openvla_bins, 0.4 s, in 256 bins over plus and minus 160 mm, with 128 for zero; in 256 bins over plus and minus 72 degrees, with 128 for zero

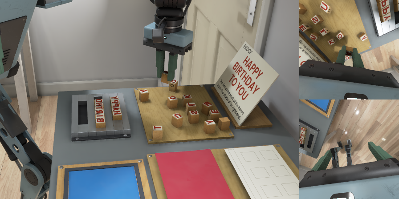R -312 -37 632, -3 86 50, -59 39 -71, 110. L 41 -65 942, -3 86 51, -85 -29 44, 20. Base. Camera 493, 4 -86 -51

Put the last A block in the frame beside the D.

128 128 128 128 128 128 255 85 130 120 125 195 168 0 128 128 128
